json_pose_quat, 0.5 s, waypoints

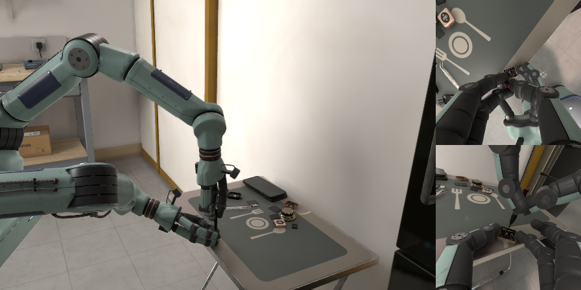R 703 126 24, 93 -12 -34, -4 -97 25, 45, tips 0 -27 177, 15 54 178, -15 27 182. L 706 125 94, 6 4 -100, -39 -92 -6, 0, tips 0 10 176, 15 -10 178, -15 1 175. Camera 708 -881 668, 1 94 -34, 100 0 2
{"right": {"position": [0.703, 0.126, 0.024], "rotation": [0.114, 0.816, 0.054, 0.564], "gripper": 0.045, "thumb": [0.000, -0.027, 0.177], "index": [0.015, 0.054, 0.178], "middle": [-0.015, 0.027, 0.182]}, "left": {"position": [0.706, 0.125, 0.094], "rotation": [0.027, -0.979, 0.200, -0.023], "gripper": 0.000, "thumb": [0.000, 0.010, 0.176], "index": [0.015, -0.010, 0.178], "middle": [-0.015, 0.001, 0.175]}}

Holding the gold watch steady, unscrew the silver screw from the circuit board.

{"right": {"gripper": 0.031, "thumb": [0.000, -0.019, 0.174], "index": [0.015, 0.055, 0.178], "middle": [-0.015, 0.015, 0.179]}, "left": {"position": [0.710, 0.130, 0.095], "rotation": [0.009, -0.791, 0.610, -0.033], "thumb": [0.000, -0.009, 0.166], "index": [0.015, 0.017, 0.164], "middle": [-0.015, 0.012, 0.169]}}
